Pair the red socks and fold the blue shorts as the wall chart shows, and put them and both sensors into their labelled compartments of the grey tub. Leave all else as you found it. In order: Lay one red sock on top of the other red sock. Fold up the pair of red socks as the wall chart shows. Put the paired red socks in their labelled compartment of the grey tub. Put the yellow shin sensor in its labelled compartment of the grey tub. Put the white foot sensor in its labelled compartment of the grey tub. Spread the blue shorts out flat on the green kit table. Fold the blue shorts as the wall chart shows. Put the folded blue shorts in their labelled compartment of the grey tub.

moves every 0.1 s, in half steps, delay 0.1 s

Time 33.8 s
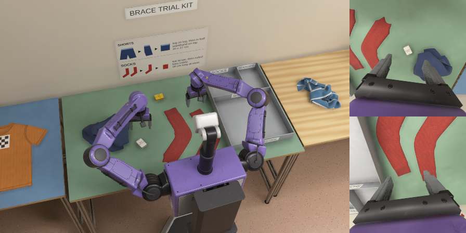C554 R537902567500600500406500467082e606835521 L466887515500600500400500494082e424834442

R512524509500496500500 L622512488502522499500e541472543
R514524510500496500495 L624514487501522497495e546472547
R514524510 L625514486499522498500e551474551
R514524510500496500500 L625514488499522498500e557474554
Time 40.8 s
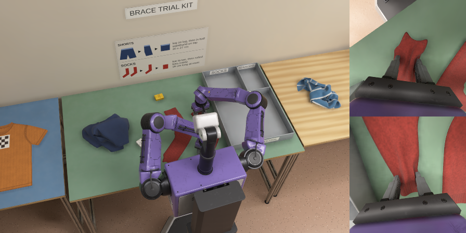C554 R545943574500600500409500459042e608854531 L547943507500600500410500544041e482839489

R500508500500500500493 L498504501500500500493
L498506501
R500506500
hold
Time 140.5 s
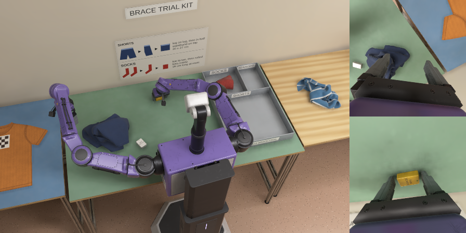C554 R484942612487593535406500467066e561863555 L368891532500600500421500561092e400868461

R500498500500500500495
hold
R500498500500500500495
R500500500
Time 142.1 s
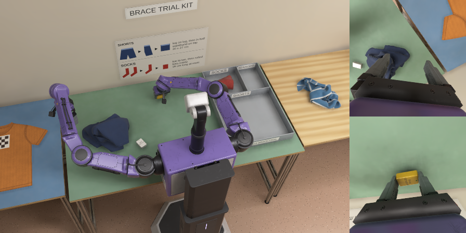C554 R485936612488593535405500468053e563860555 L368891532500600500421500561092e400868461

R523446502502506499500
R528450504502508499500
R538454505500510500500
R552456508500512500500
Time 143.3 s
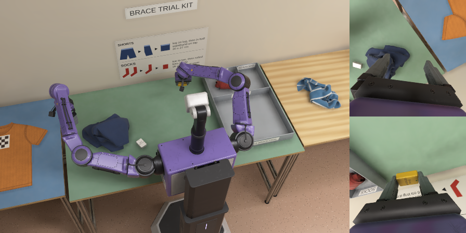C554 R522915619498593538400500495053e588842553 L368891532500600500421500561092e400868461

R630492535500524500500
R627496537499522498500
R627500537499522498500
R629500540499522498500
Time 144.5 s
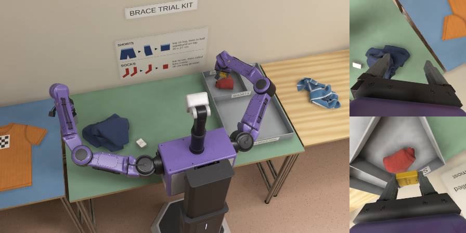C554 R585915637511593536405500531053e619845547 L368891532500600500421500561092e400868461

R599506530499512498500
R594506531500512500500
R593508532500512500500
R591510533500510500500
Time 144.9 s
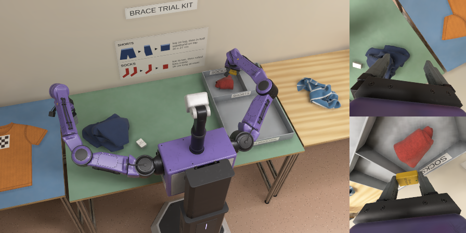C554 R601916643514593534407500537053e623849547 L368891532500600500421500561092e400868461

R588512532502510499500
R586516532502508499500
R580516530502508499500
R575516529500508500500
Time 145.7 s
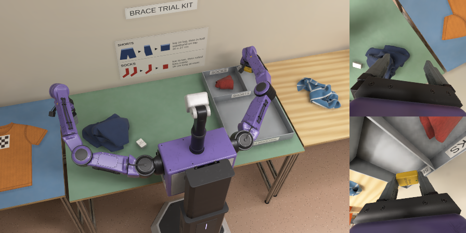C554 R626920652517593533411500546053e623858551 L368891532500600500421500561092e400868461

R520504509
R510502505
hold
hold
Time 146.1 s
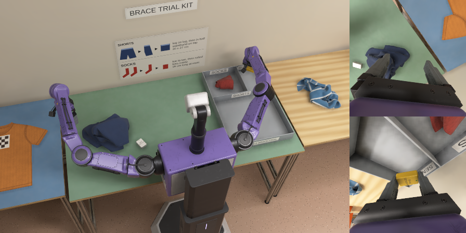C554 R629921654518593534411500546053e622860552 L368891532500600500421500561092e400868461

hold
R500506500
R500512500
R503520501
R503526501498502501500
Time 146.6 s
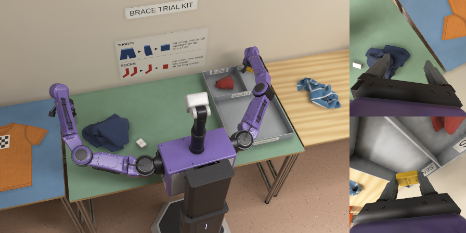C554 R629922654518593534411500546053e622860552 L368891532500600500421500561092e400868461

R506532501
R504536502
R504540502
R504540502
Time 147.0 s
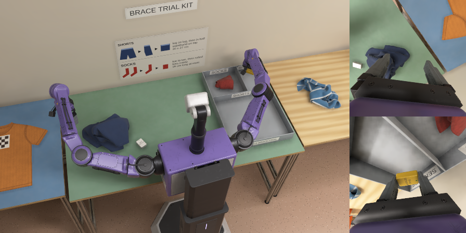C554 R630928654518593533412500547053e621863553 L368891532500600500421500561092e400868461

R506542501
R506540501
R506536501
R504532502
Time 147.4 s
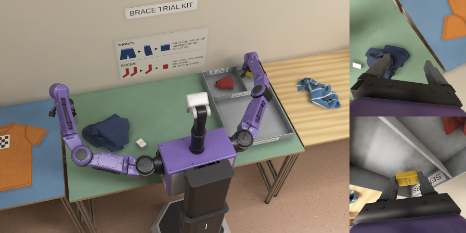C554 R631934655518593533412500547053e621866554 L368891532500600500421500561092e400868461

R504526502
R503520501
R503512501
hold
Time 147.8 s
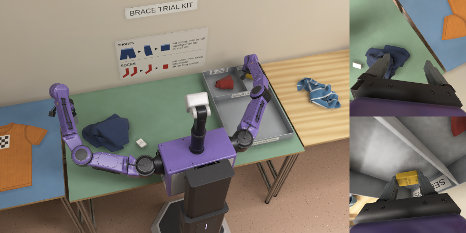C554 R631939655518593533412500547053e620869555 L368891532500600500421500561092e400868461

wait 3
R500502500
R500504500
R500506500
R500508500
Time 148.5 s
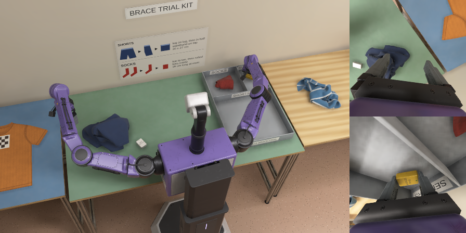C554 R632939655518593533412500547053e620870555 L368891532500600500421500561092e400868461

R499508498
R499508498
R500508500
R500500500
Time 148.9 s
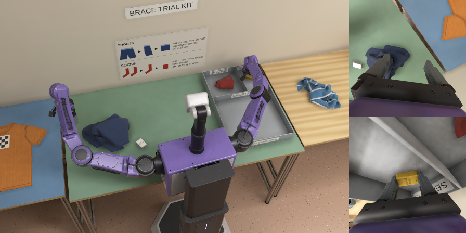C554 R632941655518593533412500547053e620870555 L368891532500600500421500561092e400868461

hold
hold
hold
hold
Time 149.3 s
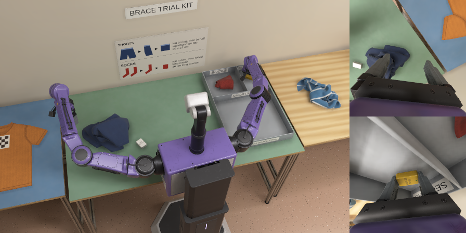C554 R631941655518593533412500547053e620870555 L368891532500600500421500561092e400868461

hold
R500500500500500500513
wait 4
R502498499
hold
R502492499
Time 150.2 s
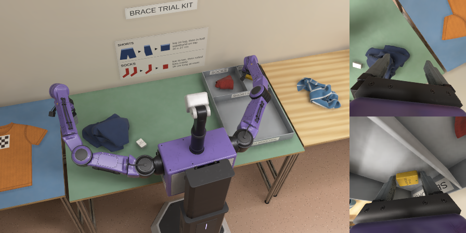C554 R632941655518593533412500547066e620870555 L368891532500600500421500561092e400868461

R500488500
R499478498
R501468497
R501458494
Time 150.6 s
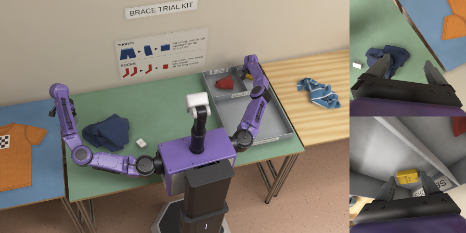C554 R632938655518593533412500547066e620869555 L368891532500600500421500561092e400868461

R501450494
R499446494
R500442496
R500444493
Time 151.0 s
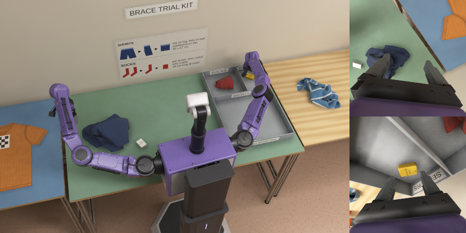C554 R632931654518593533412500547066e622865553 L368891532500600500421500561092e400868461

R500448493
R501454494
R500460496
R501472497
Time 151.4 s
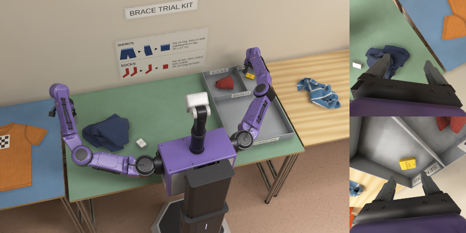C554 R632922653518593533412500547066e623861552 L368891532500600500421500561092e400868461

hold
hold
R500498500
hold
hold
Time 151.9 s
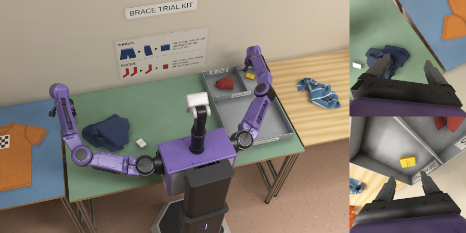C554 R632920653518593533412500547066e623860551 L368891532500600500421500561092e400868461

R490494492500504500500
R479490482498510501500
R464482468497516502500
R453480459495520503500
R442476449495524503500
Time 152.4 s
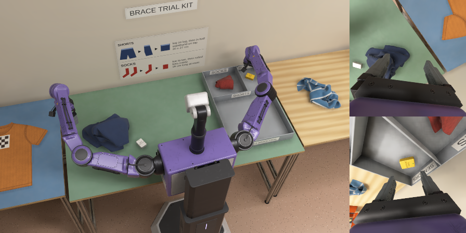C554 R629918651518593531414500551066e624857550 L368891532500600500421500561092e400868461

R436476443493526504500
R429474438492530505500
R424474434492532505500
R417476431493532507500
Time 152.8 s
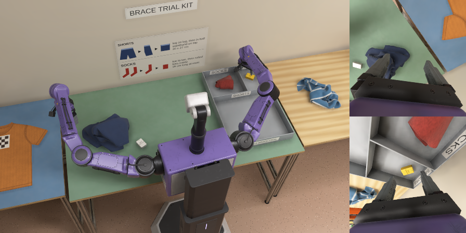C554 R619914642521594526422500562066e626851546 L368891532500600500421500561092e400868461

R415480428493534507500
R414484426494534509500
R413490429492534510500
R413494429493532511500
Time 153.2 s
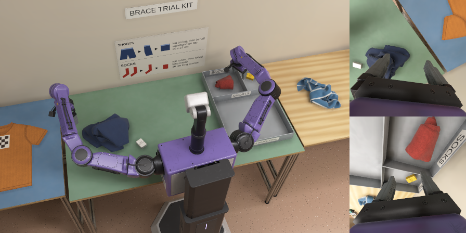C554 R606911631521596518435500576066e625845544 L368891532500600500421500561092e400868461

R411500428493532511500
R407502426494534513500
R403502424494536513500
R399502421495538515500e491484494
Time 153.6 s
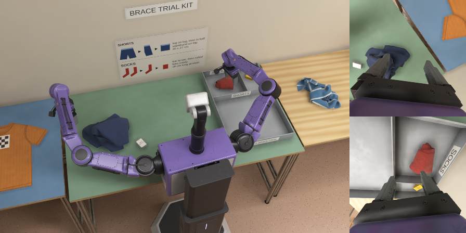C554 R592910619518598512450499587066e625842542 L368891532500600500421500561092e400868461

R397502418495538515500
R393504416495538515500
R389504413495540515500
R388504414496540517500
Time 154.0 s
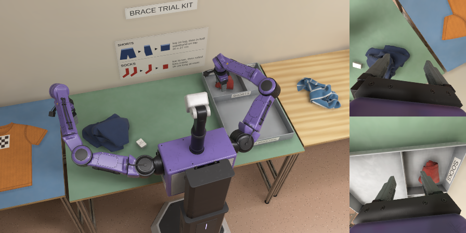C554 R575911606512599506470498595066e623840541 L368891532500600500421500561092e400868461

R388504414496540517500
R388504414496540517500
R389504413496538517500
R389506416498538515500
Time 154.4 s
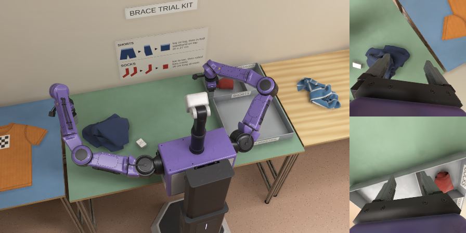C554 R557911592505600503492498600066e620839542 L368891532500600500421500561092e400868461

R393506418498536515500
R395506422498534513500
R397506425500532512500
R400506426501530509500
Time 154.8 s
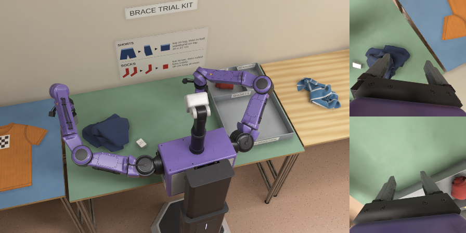C554 R540912579498600501513499599066e615838544 L368891532500600500421500561092e400868461

R400508426501530509500
R400510426502530511500
R397514425502530511500e426486510
R394516425502528511500
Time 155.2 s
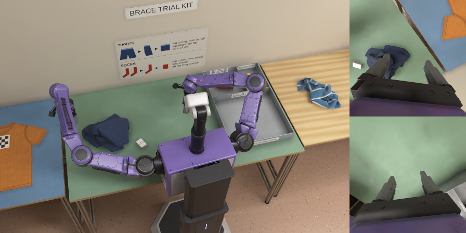C554 R523913567494600503530499595066e606837547 L368891532500600500421500561092e400868461

R393518423504528510497
R391520424504528510497
R391522424505528511500
R394522425505528511500
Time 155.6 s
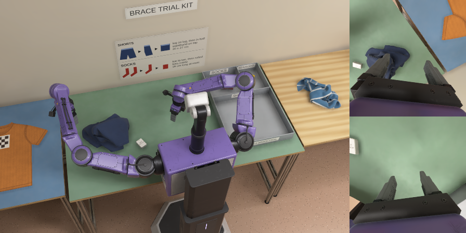C554 R507916555490599506545499589063e591834548 L368891532500600500421500561092e400868461

R397524425506526510500
R399524429505526508500
R400524430505524508500e394504470
R405524434504522510500e401506465
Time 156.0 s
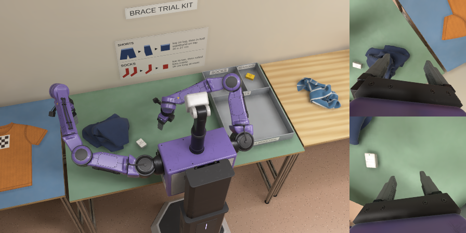C554 R490920543487599511558499581063e574834546 L368891532500600500421500561092e400868461

R411524437505520508497
R417522443505520508500
R425520448505518508500
R434518454504516507500
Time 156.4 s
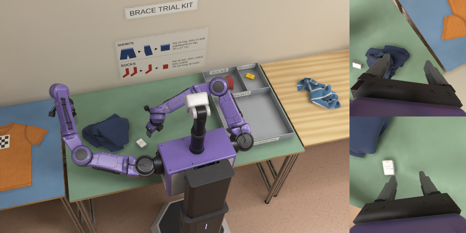C554 R475924532485598516568499573060e559835540 L368891532500600500421500561092e400868461

R441516459503514505500
R451514467503510505500
R463512474502508503500
R476506484e480514494
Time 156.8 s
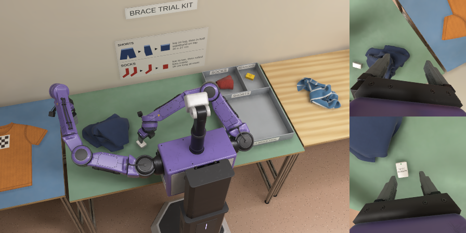C554 R465927525484597519574499567060e548838534 L368891532500600500421500561092e400868461

hold
hold
hold
hold
